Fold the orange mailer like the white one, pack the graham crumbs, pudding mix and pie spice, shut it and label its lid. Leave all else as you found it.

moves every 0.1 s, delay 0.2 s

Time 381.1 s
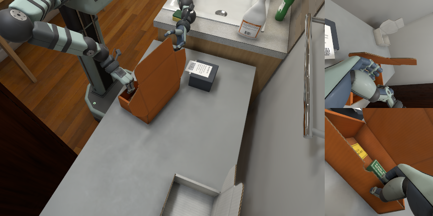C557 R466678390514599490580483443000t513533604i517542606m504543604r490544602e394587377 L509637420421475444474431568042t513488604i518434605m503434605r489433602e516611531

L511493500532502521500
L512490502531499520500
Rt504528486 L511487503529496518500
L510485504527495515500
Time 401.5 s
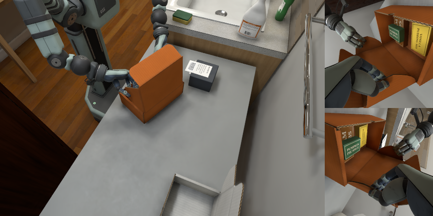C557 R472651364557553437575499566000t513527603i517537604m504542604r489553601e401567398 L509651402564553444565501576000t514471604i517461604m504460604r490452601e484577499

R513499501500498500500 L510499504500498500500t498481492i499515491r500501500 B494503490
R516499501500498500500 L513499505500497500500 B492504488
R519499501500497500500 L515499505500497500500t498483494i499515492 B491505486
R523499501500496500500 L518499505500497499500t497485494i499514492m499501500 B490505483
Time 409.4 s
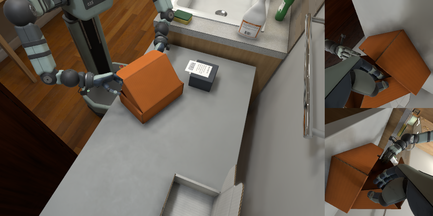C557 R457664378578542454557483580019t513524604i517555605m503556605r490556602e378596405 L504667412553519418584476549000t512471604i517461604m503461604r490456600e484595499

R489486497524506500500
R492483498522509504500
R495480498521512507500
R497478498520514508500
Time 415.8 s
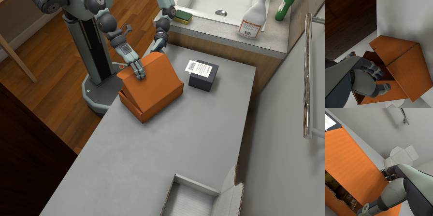C557 R474651393512598487567482428080t513489603i518589604m503590605r489590603e409562452 L501665420544538419586509551020t513477605i517445605m503445605r490444602e491594506

L505491516500498525500
Rt500502500 L506489514501497524500
Ri499500500 L506487512503495524500
Rm500498500 L506483510505491522500
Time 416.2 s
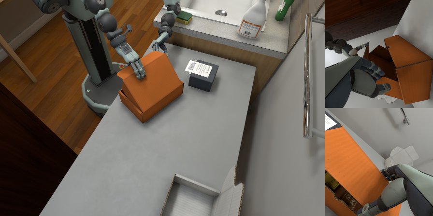C557 R474651394512598487567482428080t513489603i518589604m503590605r489590603e409562452 L503662425531552420576536553020t513477605i517445605m504444605r490444602e498594515

Rt500502501 L507481509508488520500
Rt500503501 L508478507510487519500
Rt500504501 L509477506511486519500
Rt500505501 L509478506511486519500
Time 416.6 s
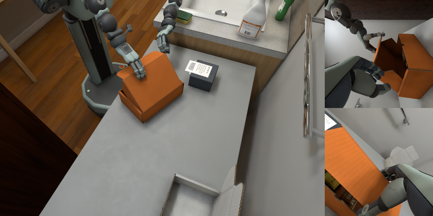C557 R474651394512598487567482428080t513490603i518590604m503590605r489590603e409562452 L506654430524569432552551569020t513477605i517445605m504444605r490444602e497585522

Rt500505501m501498501 L509478506510486519500
L510478506510486520500
L509479506510487518500
Rt499502500i500498501 L505487504506492511500
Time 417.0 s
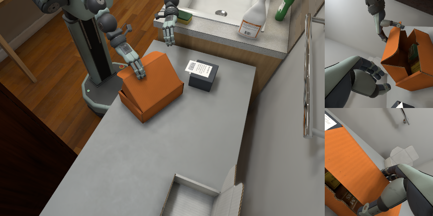C557 R474650394512598487567482428080t513492603i518590604m504591605r489590602e409562452 L511645433514584448520549585020t513477605i517445605m504444605r490444602e492574528

Rm500496501 L501496501502497504500
hold
Ri500497501
hold
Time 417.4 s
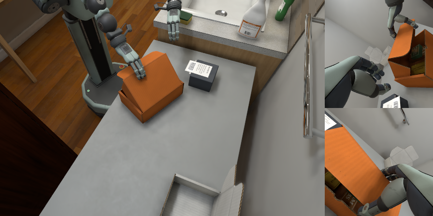C557 R474650394512598486567482428080t513492603i518590604m504590605r489590602e409562452 L512642434509588454508546589020t513477605i517445605m504444605r490444602e490571529

Rm500496501
Rt500503501
L498500500
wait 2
Rm500496500
Ri499497501
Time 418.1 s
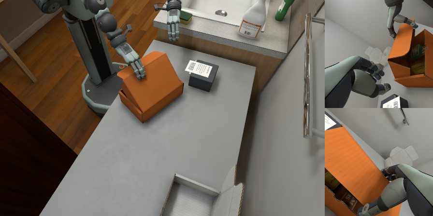C557 R474650394512598486567482428080t513492603i517590604m503590605r489590602e409562452 L512643434509588454509546589020t513477605i517445605m504444605r490444602e490571529

hold
Rt499503500
Rm499496501 L499499500
hold
Rm500495501
hold
Ri500496501
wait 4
Rt500503501
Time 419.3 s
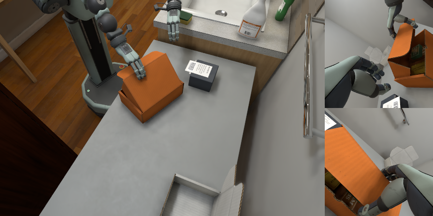C557 R474651394512598486567482428080t513491603i518589604m503590605r489590602e409562452 L512642434509588454509546589020t513477605i517445605m504444605r490444602e490571529

hold
Rt500503501
Ri500496501
hold
Ri500495501m500495502
Ri500494502
Ri500492502
Ri500492502m500495501
Ri500491503
Ri499489503
Rm500496500
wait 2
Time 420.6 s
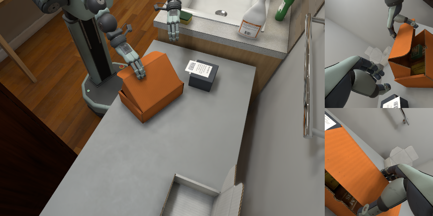C557 R475650394512598486567481428080t513491603i518587605m503589606r489590602e409562452 L512642434509588454509546589020t513477605i517445605m504444605r490444602e490571529

hold
R499498500505501505500t500514504i500489503m500497500r500498500 L510510488504497503500t500502500i501498500m500498500r500498500
R500495499510501509500t500525503i500487503m500495500r500495500 L522520475508494506500t500505500i501495500m500495500r500495500
R502495497512500510500t501537501i499481503m500491501r500493500 L525525469509493507500t500508500i500491500m500492500r500491500
R503497496511500510500t502540499i499477503m500488501r500492501 L521524468508493507500t500510500i500489500m500490500r500490500
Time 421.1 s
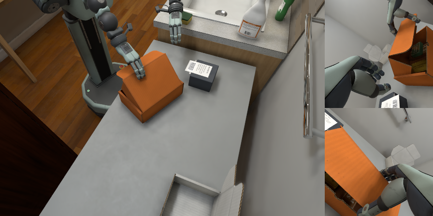C557 R474649394506600493567491427080t513491604i518588605m503589605r490588602e408562451 L517647429507591460503540591024t513479605i518443605m503442605r490442602e491576523

R504498496510500509500t501521497i500488500m500494500r500497500 L514523467506495505500t500511500i500489500m500489500r500489500
R505499496509500508500t501514495i500484497m500487499r500499500 L508521466503497502500t500512500i500489500m500489500r500489500
R506500495509500508500t500505498i500489497m500490499 L502520463t500512500i500489500m500489500r500489500
R506501494508500507500t499499499i500494498m500493499 L498521462m500492500r500492500
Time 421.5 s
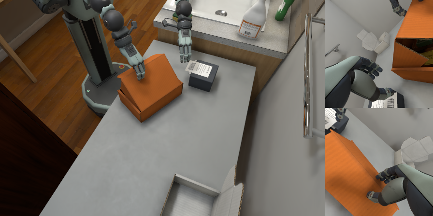C557 R476648392490599510567514427033t513524603i517567606m503573606r490582603e410566446 L524659412502595469493531595053t513493605i518427605m503428605r490427602e492592509

R504502496505500504500t499497500i501499499m500499499 L497521466
Rm500501500r500501500 L497519471
Rt500500501i500502500 L498517482
Rt500500501i500502500m500502500 L498517494
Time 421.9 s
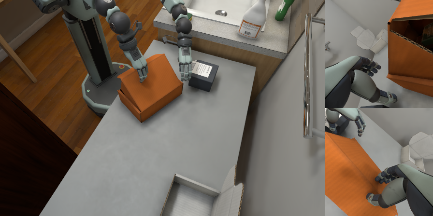C557 R478648390485598516566522428036t513518604i518564605m503570605r490582603e413570442 L523667398502595469493531595065t513500605i518422605m503422605r490421602e489614497

Rt500499500i500502500r500501499 L499518501
Rt500492500i500502500m500497500r500486499 L498519503
Rt500487500i500505501m500500501r500489500 L497513504
Rt500483500i500508501m500504501r500496500 L495504505
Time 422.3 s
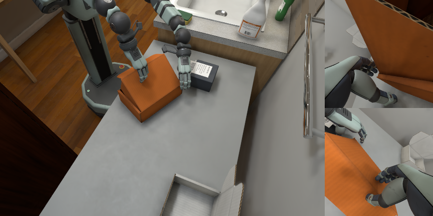C557 R478648391485598516566522428040t513516604i518566605m503571605r490579602e413570442 L523676396502595469493531595065t513500605i518422605m503422605r490421602e486626495

Rt500482499i500510500m500509500r500506500 L495499506
R499499501i500509500m500509500r500507500
Rt500497500m500507500
Rt500503501m500504500 L499499502
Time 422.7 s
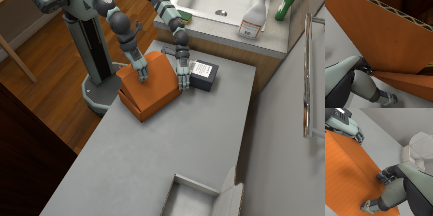C557 R478649390485598516566522428071t513495604i518578605m503579605r489579602e413570442 L522677397502595468493532595065t513500605i518422605m503422605r490421602e487622496

Rm500501500
Rt500504501m500499500
Rt500504500
Rt500504500
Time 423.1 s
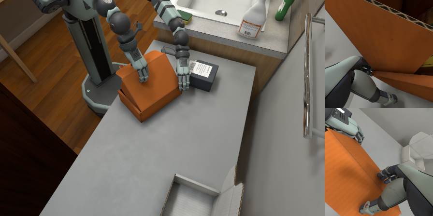C557 R478649390485598516566522428071t513497605i518580606m503581606r489579602e413570442 L522678397502595469493532595065t513500605i518422605m503422605r490421602e487623496

Rt500504500
R499500501498500498500 L498499503
R499501501494500495500 L497499504
R499502501492500493500t500503500 L496498505
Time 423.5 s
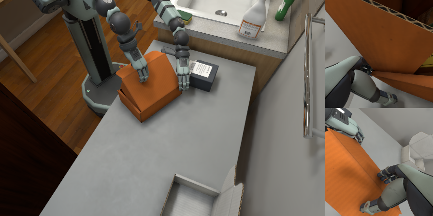C557 R478649390486598515566520428068t513499604i518580606m503580606r489579602e413570442 L522678397502595469493531595065t513500605i518422605m503422605r490421602e487622496

R499502501491500492500
R499503501491501492500
R499503501491501492500
R499504501491500492500
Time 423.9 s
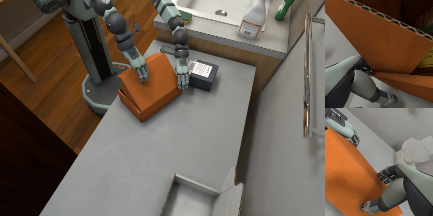C557 R478650390499600501567501426067t513500604i518580606m503580606r489579602e411567446 L521677398502595469493531595066t513500605i517421605m503422605r490421602e488620496

R499503501491500492500t500502501
R499503501491500493500
R499504500491501493500t500502501
R500505500491501492500
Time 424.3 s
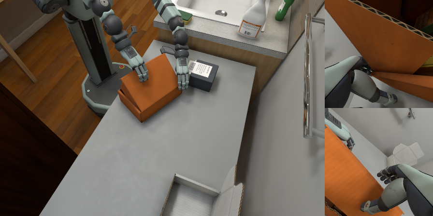C557 R478651390509599489566485426068t513499604i518580606m503580606r489579602e411565449 L521677398502595469493531595066t513500605i517421605m503422605r490421602e488620496

R500505501491500492500
R499504501493500494500
hold
R500501500499500499500 Li501501501
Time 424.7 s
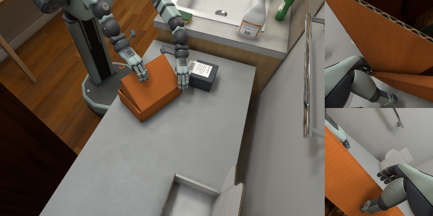C557 R479652389520595477563469429068t513499605i518580606m503580606r489579602e413566451 L521677398502595469493531595066t513500605i517421605m503422605r490421602e488620496

Rt500503500
Li501502501
hold
Li500503500
R499501500
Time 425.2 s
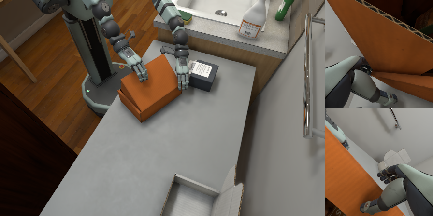C557 R479652389521595476563469429068t512499604i518580606m503580606r489579602e413566451 L521677398502595469493532595066t513500605i518421605m503422605r490421602e488620496

Li500503500
Rt501504501
hold
hold
hold
hold
Li501502500
Rt500503500
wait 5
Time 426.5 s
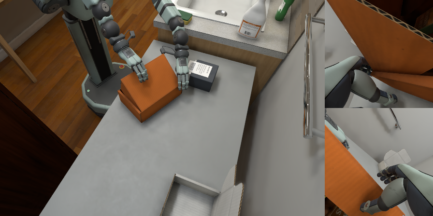C557 R478652389521595476563469429068t513499604i518580606m503580606r489579602e413566451 L521677398502595469493531595065t513500605i518422605m503422605r490421602e488620496

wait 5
Rt500504501
Rt500502501i500497500m500496500r500497500 Li500501501
Rt500501500i500493500m500493500r500493500
Rt500499500i500490500m500490500r500490500
Ri500489500m500490500r500490500
Rt500506501i500501500m500501500r500498500
Rt500510501i500503500m500503500 Li500503500
Rt500513501i500500499m500501500r500501500
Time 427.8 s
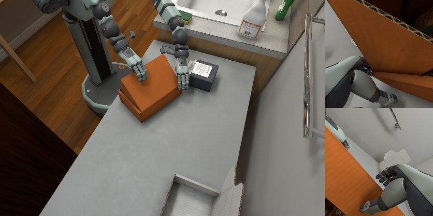C557 R479652389521595476563469429059t513497604i518568606m503569606r490569602e413566451 L521677398502595469493532595066t513500605i517421606m503422605r490421602e488620496

Rm500498499r500497500 Li501503500
Rt501509500i500498500
Ri500499501
Rt502507499i500498500m500498500r500498500 Li501501500
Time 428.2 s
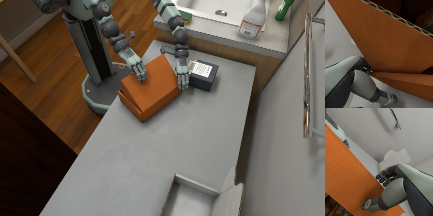C557 R478653389520595476563469429052t511505605i518569605m503570605r490568602e413566451 L521677398502595469493532595065t513500605i517423605m503422605r490421602e488620496

Rt502506500r500498500
Rt502506500 Li501500500
hold
hold
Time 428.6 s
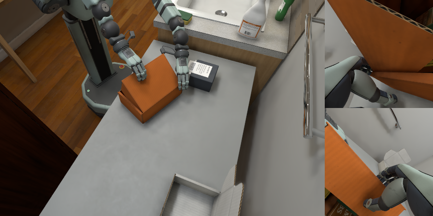C557 R478653389520595476563469429048t511507604i518567605m503568605r490566602e413566451 L521677398502595469492532595065t513500605i517423605m503422605r490421602e488620497

Li501500500
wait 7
Li501500501
hold
hold
hold
R499503501500498499500 Li501502500
R497507501500496499500
R496509502499497499500r500499500
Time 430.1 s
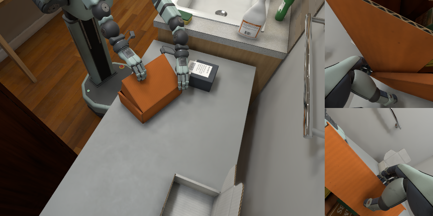C557 R478653389521595476563468429047t511508604i518567605m503568605r490566602e413566450 L521677398502595468493532595066t513500605i518420606m503422605r490421602e488620496

R496509503 Li500502500
R497509503499499499500t500507500i500496500m500496500
R497508503499500499500
R498506502499500499500m500497500
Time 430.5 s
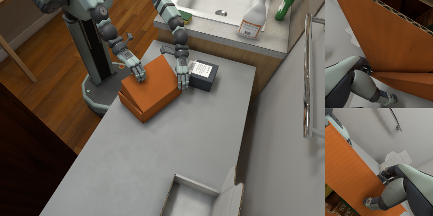C557 R477656390523594476565467432047t513508605i518568605m503568605r490566602e413567449 L521677398502595469493532595066t513500605i518421605m503422605r490421602e488620496

R499504501t499507499r500499500
hold
Li501502500
hold
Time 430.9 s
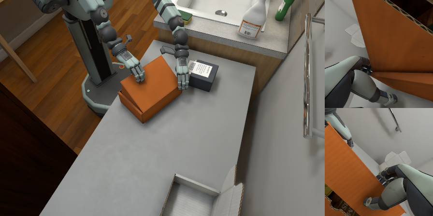C557 R477657390525593474565464433045t512509604i518566605m503567605r490565602e414567449 L521677398502595469493532595065t513500605i518422605m503422605r490421602e488620496

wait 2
R499504501
R498507501500500500500
R498508501500500499500
R498508501499500499500 Li500501500
R498508502
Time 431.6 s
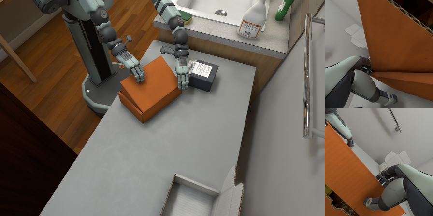C557 R476658391525593474565464433045t512509604i518566605m503567605r490565602e414568449 L521677398502595469493532595065t513500605i518422605m503422605r490421602e488620496

R499507502500500500500
R499505501
hold
hold
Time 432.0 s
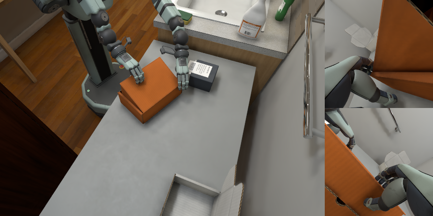C557 R476660391526592472564462434044t512509604i518565605m503567605r490565602e415569448 L521677398502595469493532595065t513500605i517422605m503422605r490421602e488620496

Li501500501
R500503501500500500500
R499505501
R498507502500499499500
R498509502499499499500
